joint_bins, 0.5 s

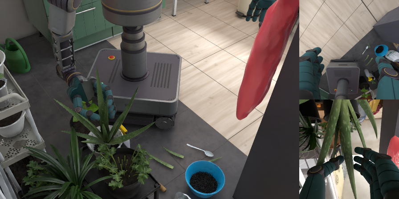R joints 110 94 -10 78 -61 -107 -87, 3 -764 660, 70 -72 -4, 72 69 9, 35, tips 0 -34 231, 37 32 234, 0 30 234, -37 29 234. L joints -28 79 -18 76 -2 33 114, 711 -99 740, 0 0 -100, 0 -100 0, 202, tips 0 120 232, 37 -117 234, 0 -117 234, -37 -117 234. Torso joints 181. Camera 320 -1622 1582, -9 72 -69, 99 13 0

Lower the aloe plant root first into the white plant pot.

128 128 128 128 128 128 128 63 128 129 128 128 128 128 128 130 128 128 129 128 128 128 128 128 128 128 128 255 128 128 128 128 128 128 128 128 128 128 128 128 128
